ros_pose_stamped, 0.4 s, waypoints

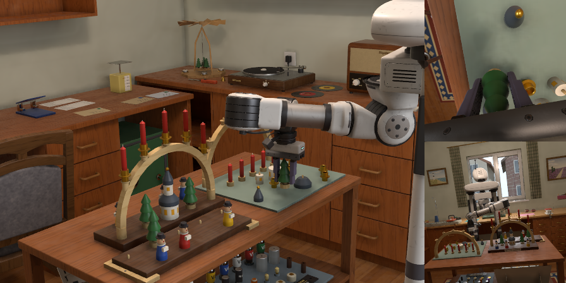R 588 -153 59, 0 1 -100, 100 0 0, 40. Base. Camera -143 1484 706, 50 -82 -28, -86 -51 -3
pose: {position: {x: 0.5879, y: -0.1532, z: 0.0593}, orientation: {x: -0.708, y: -0.706, z: -0.005, w: 0.002}}
gripper: {position: 0.0402}
base: {forward: 0.0000, left: 0.0000, turn_left: 0.000}

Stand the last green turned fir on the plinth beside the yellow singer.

pose: {position: {x: 0.6151, y: -0.0588, z: 0.1082}, orientation: {x: -0.708, y: -0.706, z: -0.001, w: 0.004}}
gripper: {position: 0.0302}
base: {forward: 0.0001, left: 0.0000, turn_left: 0.000}
